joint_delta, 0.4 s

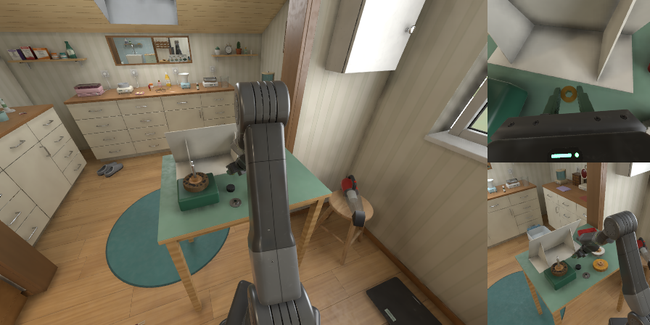R joints -29 40 83 50 24 113, 591 324 48, 38 57 -73, 83 -56 -1, 31. Torso joints 394. Base. Camera -85 30 613, 78 26 -57, 32 -95 0

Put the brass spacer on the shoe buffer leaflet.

R508531499556485436521 B500500500
